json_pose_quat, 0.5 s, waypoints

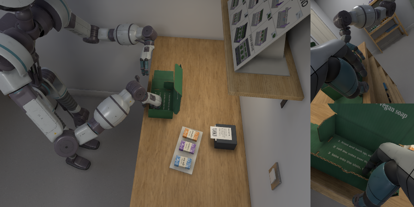R 631 69 889, -22 15 -97, 96 23 -18, 36, tips 21 19 154, 21 97 154, 9 54 93. L 523 294 929, 15 -43 -89, -15 88 -45, 14, tips 21 -41 153, 30 -74 155, 6 -75 155. Base. Camera 916 -830 2220, -16 56 -81, 96 28 0
{"right": {"position": [0.631, 0.069, 0.889], "rotation": [0.132, -0.621, -0.773, 0.010], "gripper": 0.036, "thumb": [0.021, 0.019, 0.154], "index": [0.021, 0.097, 0.154], "middle": [0.009, 0.054, 0.093]}, "left": {"position": [0.523, 0.294, 0.929], "rotation": [0.056, -0.091, 0.967, -0.230], "gripper": 0.014, "thumb": [0.021, -0.041, 0.153], "index": [0.030, -0.074, 0.155], "middle": [0.006, -0.075, 0.155]}, "base": [0.000, 0.000, 0.000]}

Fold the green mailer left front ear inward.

{"right": {"position": [0.629, 0.069, 0.873], "rotation": [0.137, -0.620, -0.773, 0.019], "gripper": 0.037, "index": [0.022, 0.099, 0.155], "middle": [0.009, 0.055, 0.093]}, "left": {"position": [0.527, 0.293, 0.909], "rotation": [0.023, -0.092, 0.964, -0.248], "gripper": 0.013, "thumb": [0.020, -0.041, 0.153], "index": [0.031, -0.074, 0.154], "middle": [0.006, -0.075, 0.154]}, "base": [0.000, 0.000, 0.001]}
